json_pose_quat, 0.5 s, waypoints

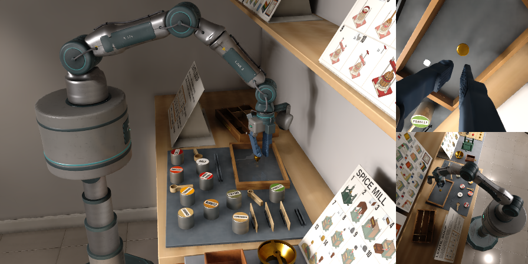R 683 -181 85, 1 1 -100, 95 31 1, 17. Base. Camera 326 -1532 847, 7 90 -43, 99 -10 -4
{"arm": {"position": [0.683, -0.181, 0.085], "rotation": [0.002, -0.586, -0.811, -0.006], "gripper": 0.017}, "base": [0.000, 0.000, 0.000]}

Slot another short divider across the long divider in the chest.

{"arm": {"position": [0.686, -0.310, 0.081], "rotation": [0.002, -0.722, -0.692, 0.001]}}
